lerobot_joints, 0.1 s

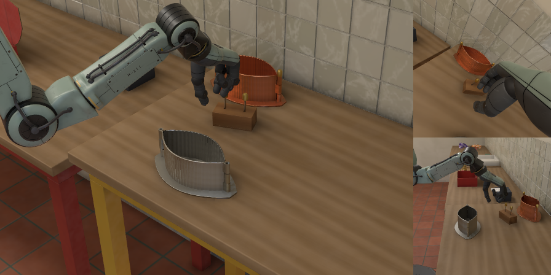R joints 1 9 108 16 -83 -20, 608 68 123, 0 5 -100, 92 38 2, 34, tips 20 29 148, 30 82 150, 8 83 149, -13 48 80. Torso joints 768. Camera 45 -1173 928, 33 76 -56, 91 -42 -3
{"j1.pos": 1.1, "j2.pos": 9.0, "j3.pos": 108.2, "j4.pos": 16.3, "j5.pos": -82.6, "j6.pos": -19.7, "grip.pos": 30, "thumb_x.pos": 19.5, "thumb_y.pos": 29.2, "thumb_z.pos": 148.3, "index_x.pos": 30.2, "index_y.pos": 82.0, "index_z.pos": 149.6, "middle_x.pos": 8.4, "middle_y.pos": 82.6, "middle_z.pos": 149.2, "ring_x.pos": -13.4, "ring_y.pos": 48.1, "ring_z.pos": 80.3, "t1.pos": 768.4}

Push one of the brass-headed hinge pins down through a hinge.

{"j1.pos": -3.5, "j2.pos": 12.6, "j3.pos": 103.6, "j4.pos": 10.2, "j5.pos": -80.1, "j6.pos": -13.8, "grip.pos": 30, "thumb_x.pos": 19.6, "thumb_y.pos": 28.9, "thumb_z.pos": 148.1, "index_x.pos": 30.2, "index_y.pos": 82.1, "index_z.pos": 149.6, "middle_x.pos": 8.3, "middle_y.pos": 82.6, "middle_z.pos": 149.2, "ring_x.pos": -13.4, "ring_y.pos": 48.0, "ring_z.pos": 80.2, "t1.pos": 768.4}
